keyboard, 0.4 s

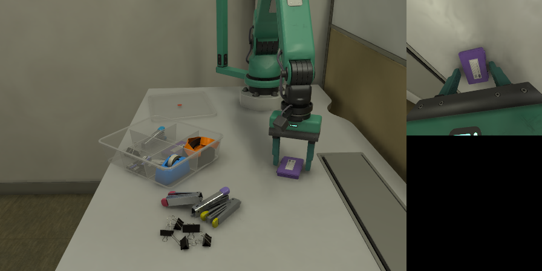R 200 436 759, 0 100 0, -93 0 38, 66. Camera 456, -1 43 90, 100 3 0

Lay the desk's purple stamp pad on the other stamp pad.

> x17
